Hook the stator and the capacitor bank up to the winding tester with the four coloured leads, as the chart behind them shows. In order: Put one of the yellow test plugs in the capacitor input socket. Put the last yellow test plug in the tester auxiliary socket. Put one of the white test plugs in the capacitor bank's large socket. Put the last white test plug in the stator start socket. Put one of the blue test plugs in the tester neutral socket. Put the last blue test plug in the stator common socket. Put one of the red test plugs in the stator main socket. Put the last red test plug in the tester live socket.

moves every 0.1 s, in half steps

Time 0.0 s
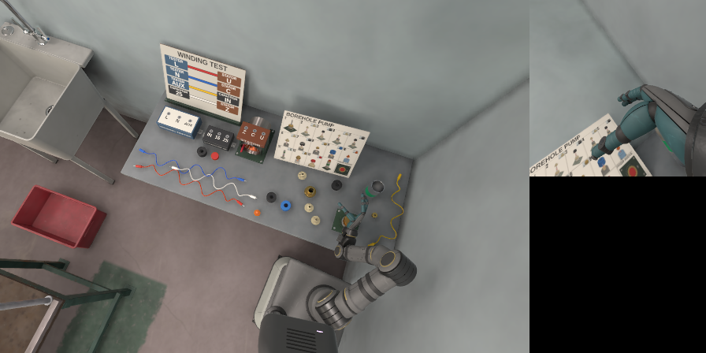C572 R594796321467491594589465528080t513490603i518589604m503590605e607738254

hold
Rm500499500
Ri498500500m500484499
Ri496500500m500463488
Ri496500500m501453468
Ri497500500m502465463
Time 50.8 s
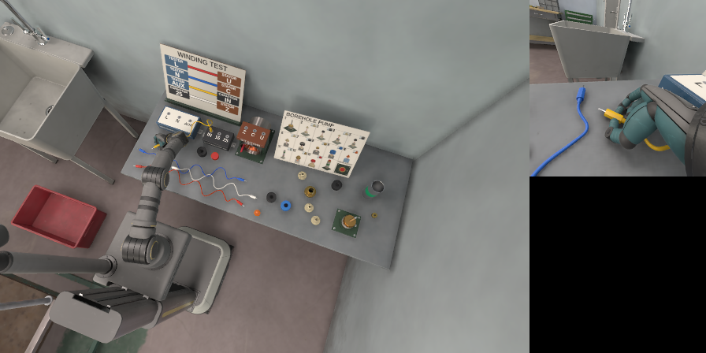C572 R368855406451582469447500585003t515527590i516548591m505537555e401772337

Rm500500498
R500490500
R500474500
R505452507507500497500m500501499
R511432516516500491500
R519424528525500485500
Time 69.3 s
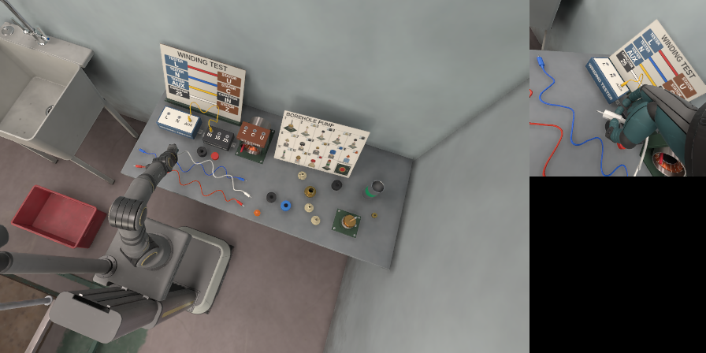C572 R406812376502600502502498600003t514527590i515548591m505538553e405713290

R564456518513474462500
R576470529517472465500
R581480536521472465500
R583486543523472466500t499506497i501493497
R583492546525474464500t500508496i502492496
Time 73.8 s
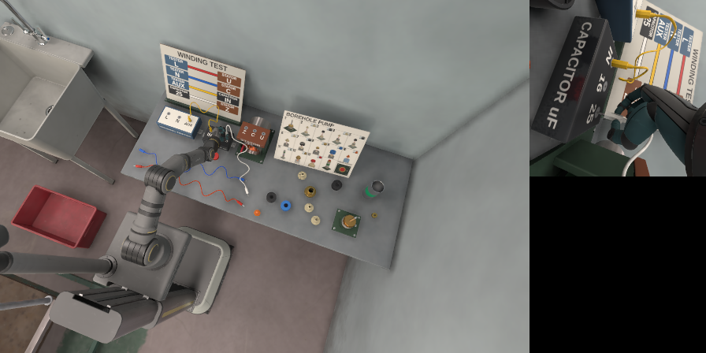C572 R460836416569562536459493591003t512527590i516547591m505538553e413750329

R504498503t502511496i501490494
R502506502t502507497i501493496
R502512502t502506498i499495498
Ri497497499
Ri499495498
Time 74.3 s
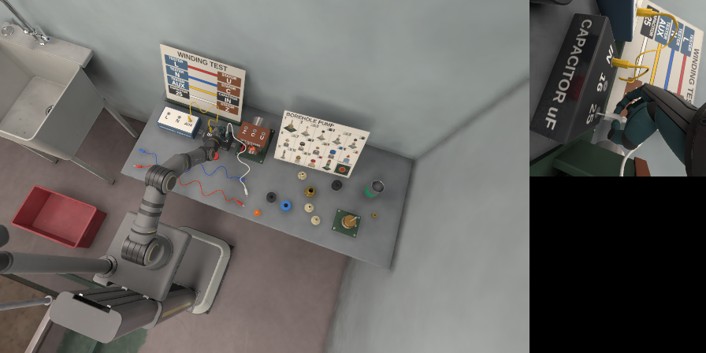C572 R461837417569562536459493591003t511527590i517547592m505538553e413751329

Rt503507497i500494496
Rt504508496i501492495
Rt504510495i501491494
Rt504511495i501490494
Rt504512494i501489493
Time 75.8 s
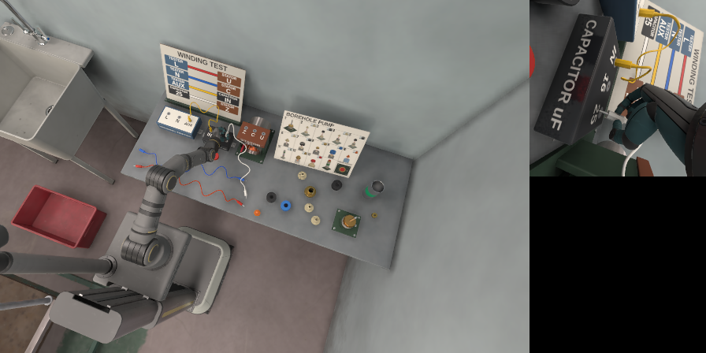C572 R461838417569562537459492591001t509529589i516547592m505538553e414752330

R502532492
R503522496
hold
R500510498500500500500
hold
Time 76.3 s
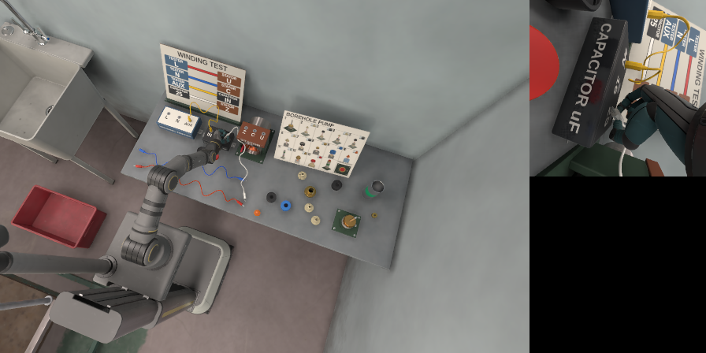C572 R461842416569562536459493591001t509529589i516547591m505538553e414755330

hold
hold
hold
Rt508514494i503485490
hold
hold
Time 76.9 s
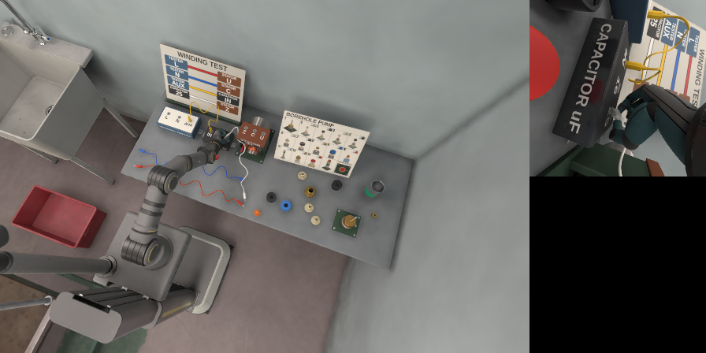C572 R461842416569563536459493591001t510529589i516547591m505538553e414755330

R500496498
R501486496t508513495i503486491
R499476496t507512495i503487491
R499470494i503488492
R499468496t505512495
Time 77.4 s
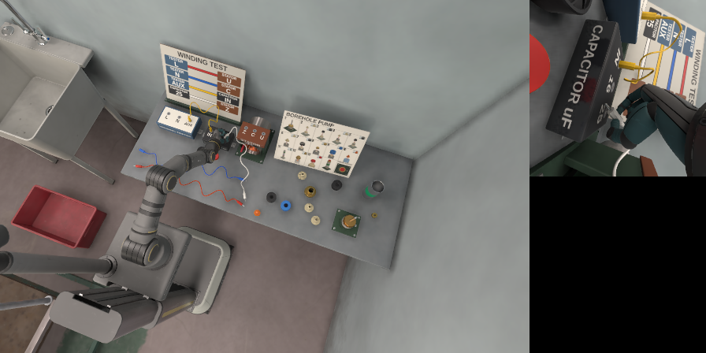C572 R461839415569563536459493591002t514528590i515547592m505538553e414752329

R501470496t503508497i502491494
R500478498t502505499i501494497
hold
hold
Rt501506497
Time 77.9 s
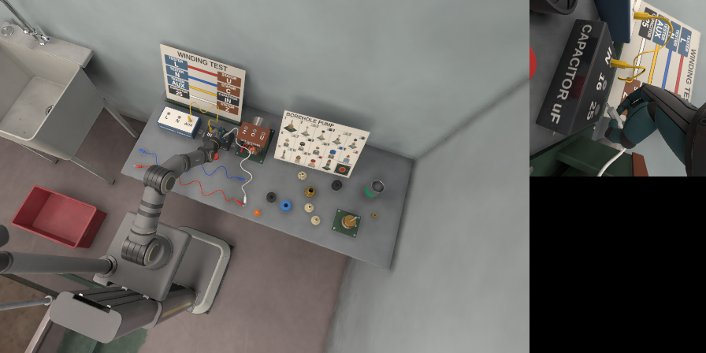C572 R460835415569562536459493591003t515526591i515547592m505538553e413749328

hold
hold
R489492494499504504500
R474482487498508510500
R445468477495516517500
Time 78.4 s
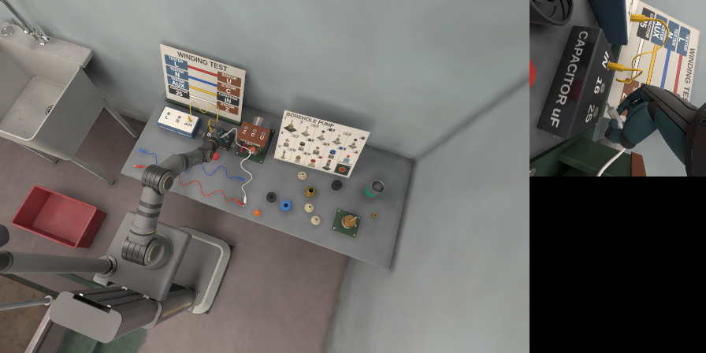C572 R458834413568565534461493592003t515526591i515547592m505538553e412747328

R421460466493524525500
R394464457492528531500t499506498
R380470448491530535500t499507497i501493496
R372478445491532535500t500509496i502492495
R370484444489532535500t501510496i502491495
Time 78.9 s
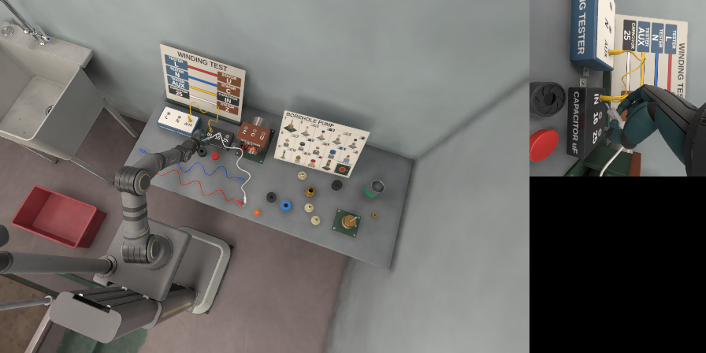C572 R435828404557580518482491598003t514527591i516547592m505538553e397734322

R372498447489532535500t501511495i502490494
R378518448489532537500t501512494
R391548453491534537500t502512494i501489493
R404574457491534535500t502510495i501491494
R423592467492530531500t502506497i501494496
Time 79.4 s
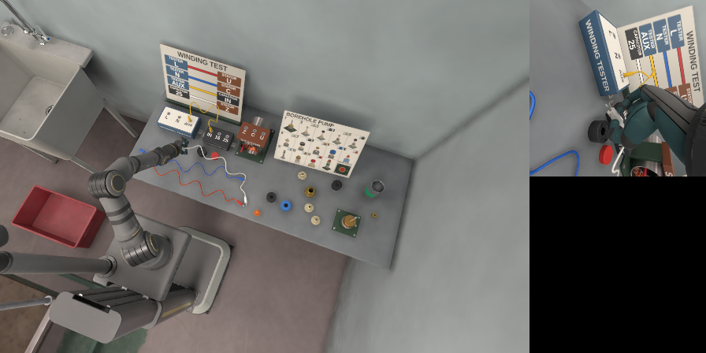C572 R411836393537593501507496600002t513527590i516547591m505538553e377732319

R438598474493524525500t501505498i501495497
R463588483495514517500t501506497i501493496
R481574490t501508497
R496554497499502504500t502509496i502491495
R500538500t501506498i501495497
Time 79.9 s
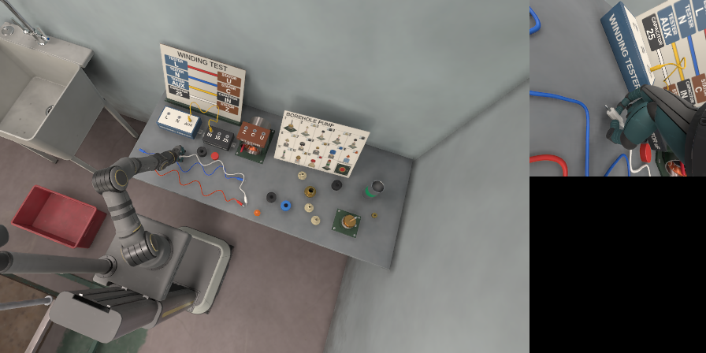C572 R404852391528596495515500599003t513527590i518547591m505538553e375741324

R502522500
Ri498496498
Ri500495497
hold
hold
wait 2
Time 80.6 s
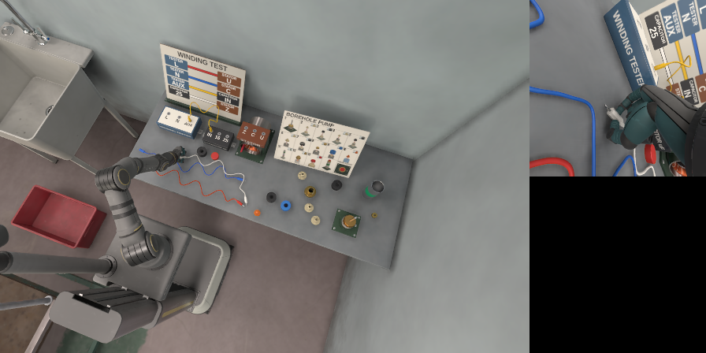C572 R404854391528596496515500599003t512527590i515547591m505538553e376743326

R500500500501500506500t501504499i501495498
R498500500502502513500i501496499m500499501
R498500502504504523500t502503499i501497499m500499502
R496500501504504533500m500499503
R493500503507506540500
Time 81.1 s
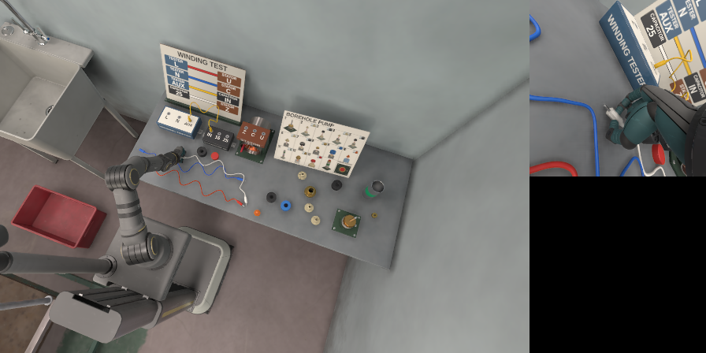C572 R403855391515599497517501598003t513526591i516547592m505537555e385741327

R491500504508506544500m500500502
R489500506509508547500
R487500506509508549500
R487500506511508549500
R487500506511508549500
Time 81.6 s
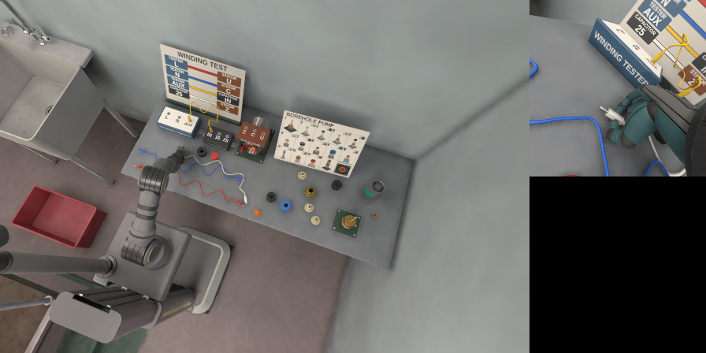C572 R399855392483598503523501597003t513526591i516547592m505537556e411742325

R487502506513508547500
R486502508513508547500
R487504506513508547500
R487504506513510547500
R487504504512508545500
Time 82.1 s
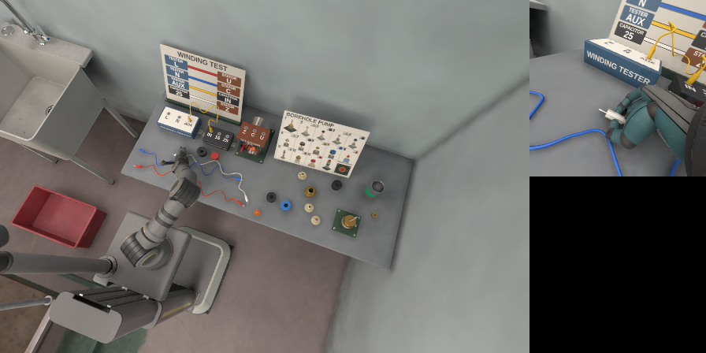C572 R395855394453587514529500596003t514526590i516547592m505537556e435754318

R487504504512508543500
R489504504510506534500
R491504502507506526500
R494504501505502515500
hold
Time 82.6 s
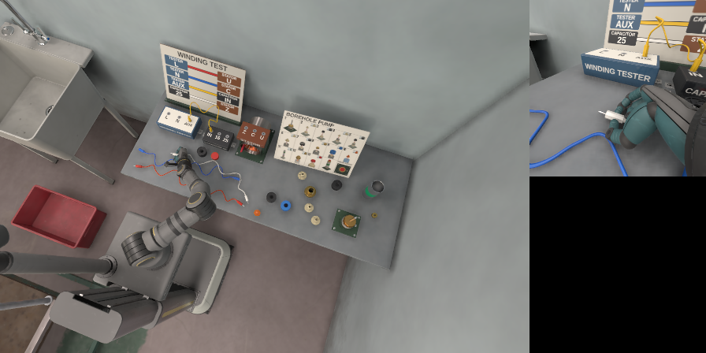C572 R393855395437574521532500595003t514526591i516547592m505537556e447769309

hold
R498502500500500500500
hold
hold
hold
hold
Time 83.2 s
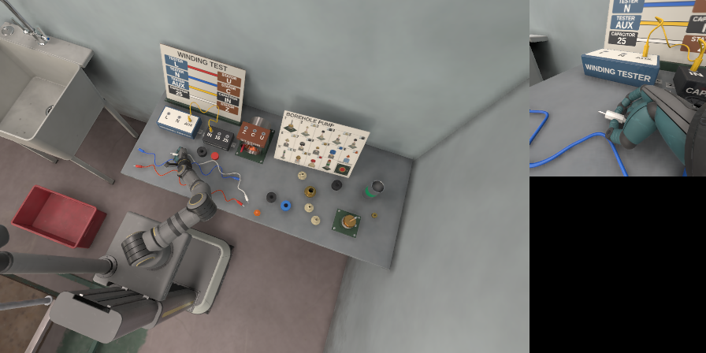C572 R393855395437574522532500595003t514526591i516547592m505537556e447770308

Rt501506498i500494497m500500501
Rt502511496i501491495m500499500
Rt502514494i502488493m500500498
R500502500
Rm500500498
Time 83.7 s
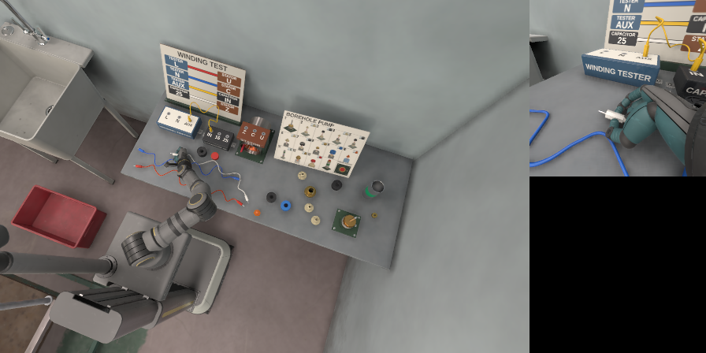C572 R393855394437574522532500595002t514528590i516547592m505537555e447770309

Rm500501498
hold
Rt502511495i501490494
R500500500t501505497i500497497m500499503
Rt500497500i498506499m500498506
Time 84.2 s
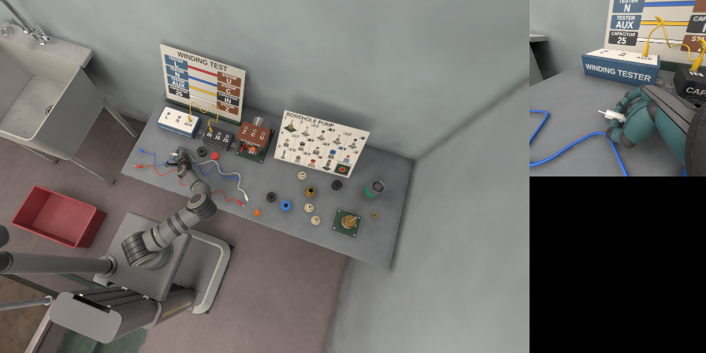C572 R393855394437574522532500595002t514527590i517548591m505537555e447770309

Rt500494500i498510500m500500506
Rt500493501i498510500m500500505
Ri499506500m500500505
Rt500498500i499501500
Rm500500504
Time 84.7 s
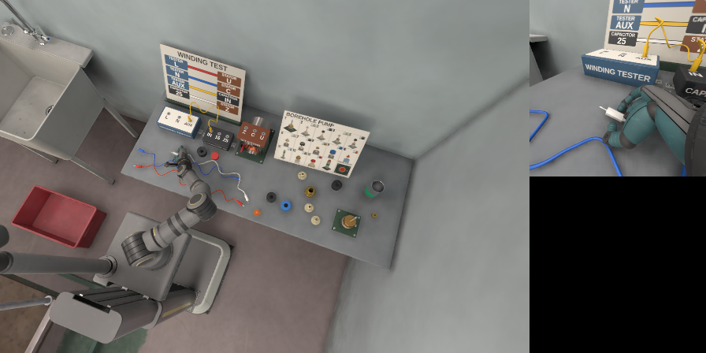C572 R393855394437574522532500595013t514521591i514558591m505536561e447770308

Rt500501500
Rm499501504
R500500500501496504500
R503496496502488509500
R505494495502484511500
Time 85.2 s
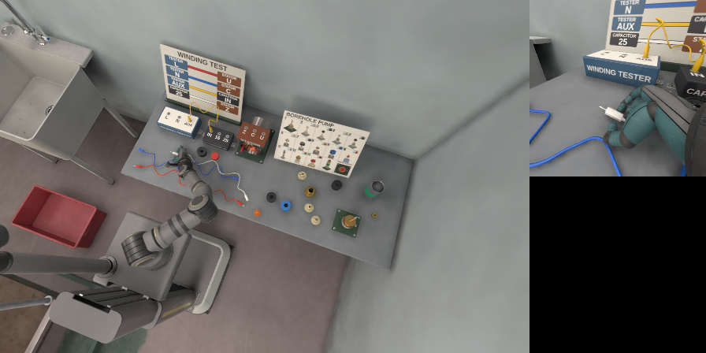C572 R393854394434573520529500596012t514522591i514557591m505536564e448772307

hold
hold
Rm501501500
hold
Rm501501499
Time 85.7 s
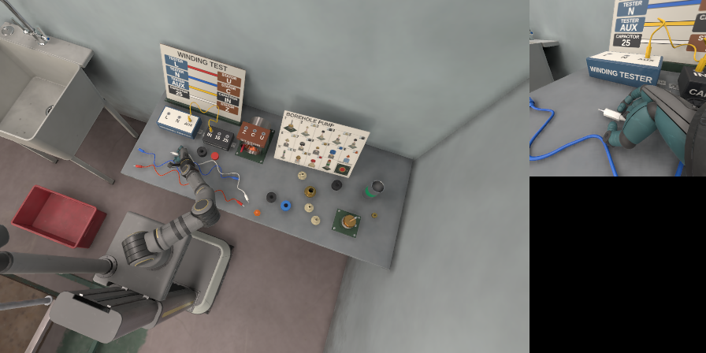C572 R393854394432571518525500597013t514522591i514557591m505537564e450775304

Rm500500499
Rm500500499
hold
Rm500499499
hold
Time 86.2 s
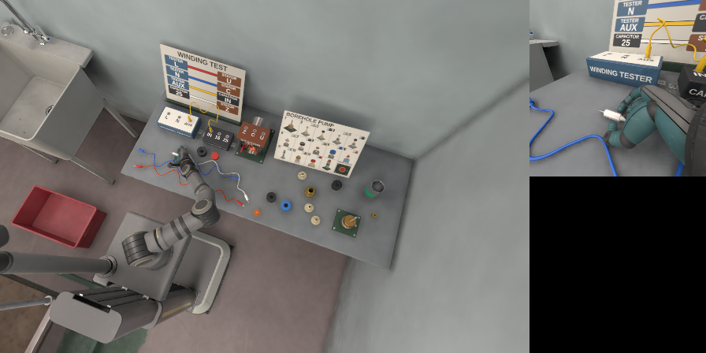C572 R393854394432571518525500597012t514522591i514557591m506537563e450775304

hold
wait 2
R500502502500502500500
R499504506500506500500
R497508507500508500500
R496508509500508500500
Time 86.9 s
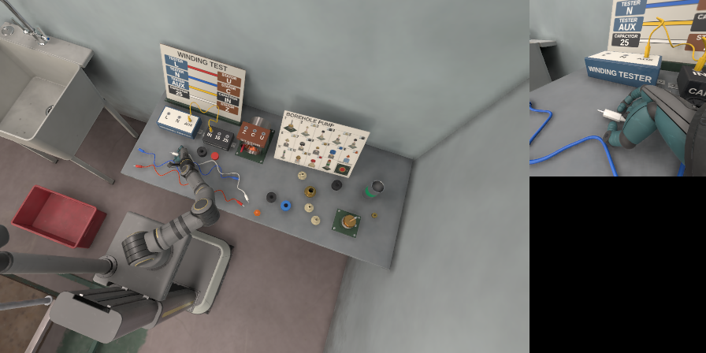C572 R393854394432571519528500596012t514522591i514557591m506536562e450775305

R495506505500506500500
R497504504m499501501
hold
Rt500503500i500497500
Rt500505500i500495500m500500501
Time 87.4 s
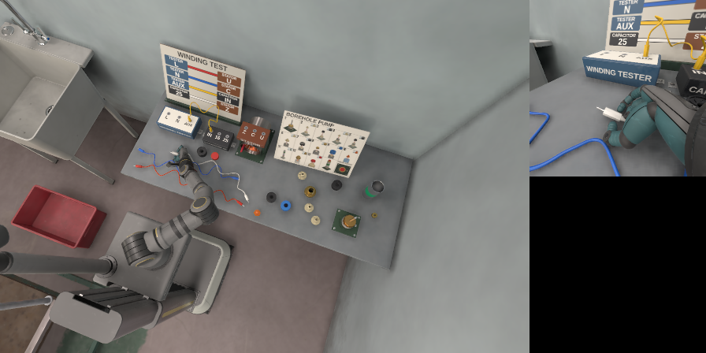C572 R393855395433571521530500595012t514522591i514557591m505537561e449775306

hold
Ri501495500
Ri501495500
Rt500501500i501495500
Rt500502500i500497500
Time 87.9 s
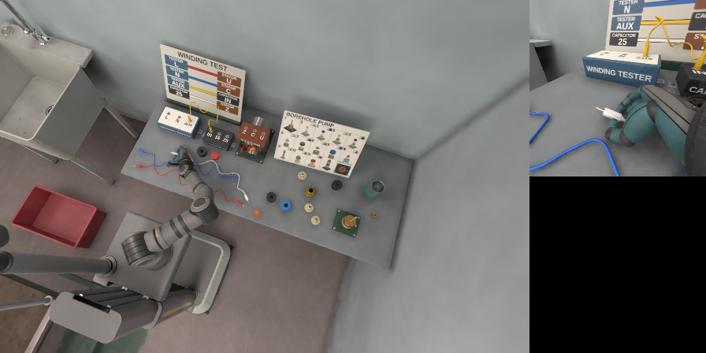C572 R393855395433571521530500595004t515527591i515550592m505536561e449775306

Rt500501498i500497498
Rt501508496i502490495m500500499
Rt501514492i503485491m500500497
Rt502516492i503485491
Rt502514493i502487492m500500497
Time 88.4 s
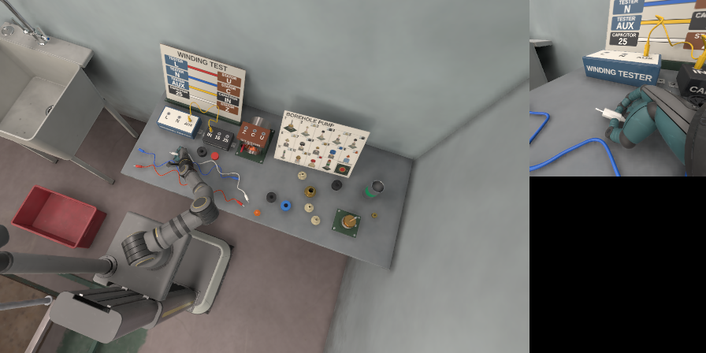C572 R393855395433571521530500595001t515528590i516547591m505536559e449775306

Rt501511495i502490494
Rm500500497
Rt500507497i501494497
Rm500500498
Ri501493497m500500498
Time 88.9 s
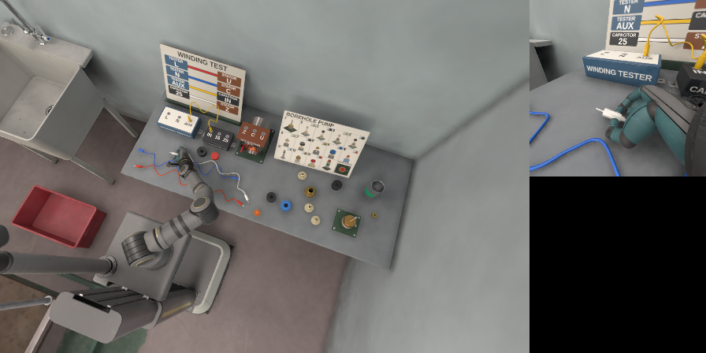C572 R393855395433571521530500595002t515528590i515547591m505536555e449775306

R500492500m500501498
R500474500t501508497i502492496
R504452503503498496500t501507497i501493496
R509430504505494487500
R517422505509488473500
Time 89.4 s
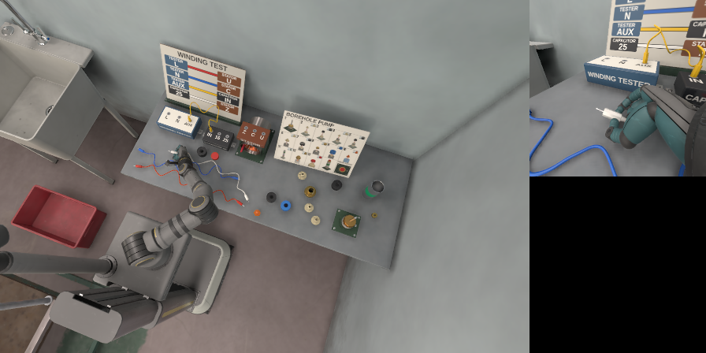C572 R393849395434572521529499596002t514528590i515548591m505537553e449769306

R521420508511484463500
R522426510512480458500
R524428511512480458500
R526432511510480457500
R530434512513480456500
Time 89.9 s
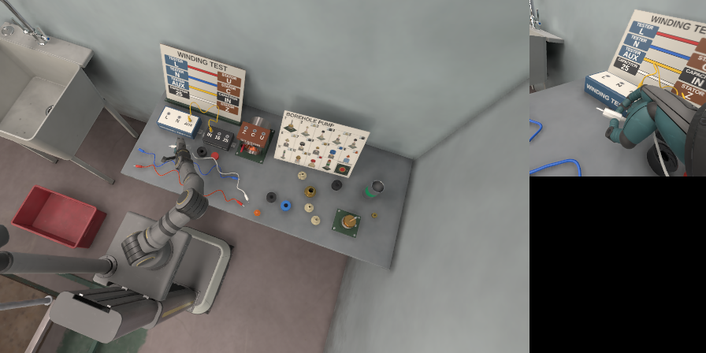C572 R399834397454586520515485598002t515528590i515547591m505537553e442748306

R534442513513480456500
R540450514513480456500
R548458515513480456500
R553466518513480456500
R559472520513480456500
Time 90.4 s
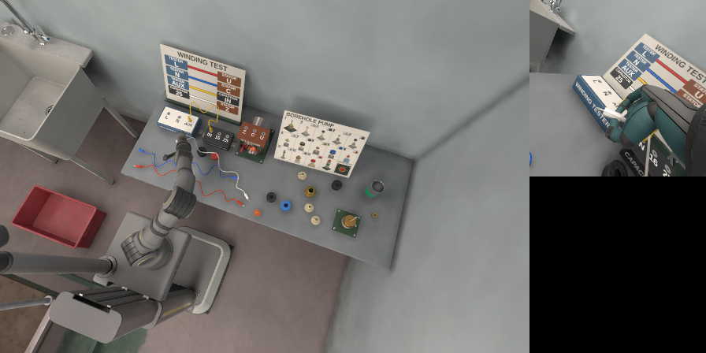C572 R408824400480595524494475597002t515528590i515547591m505537553e435737305

R563478522513482456500
R565482523513482456500
R567484523513480456500
R567486521513480456500
R569488521513480456500
